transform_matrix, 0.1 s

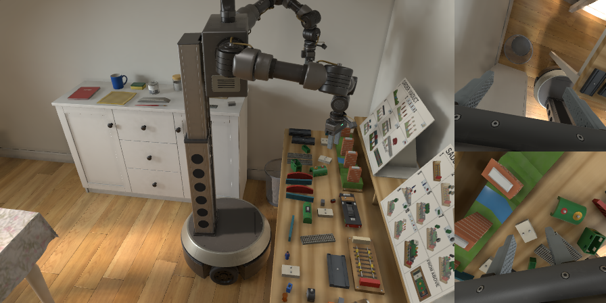R 524 -155 920, 0 -1 -100, -67 -74 0, 47. L 482 440 1059, 0 0 -100, 0 -100 0, 110. Base. Camera 137 -1453 1716, -6 84 -54, 100 6 -3
right matrix: 0.742 -0.670 -0.001 0.524 -0.670 -0.742 -0.006 -0.155 0.003 0.005 -1.000 0.920; gripper: 0.047
left matrix: 1.000 0.000 0.000 0.482 0.000 -1.000 0.000 0.440 0.000 0.000 -1.000 1.059; gripper: 0.110
base: 0.000 0.000 0.000

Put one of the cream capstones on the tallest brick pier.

right matrix: 0.843 -0.538 0.000 0.513 -0.538 -0.843 0.003 -0.128 -0.002 -0.002 -1.000 0.886
left matrix: 1.000 0.001 0.000 0.482 0.001 -1.000 0.000 0.440 0.000 0.000 -1.000 1.059
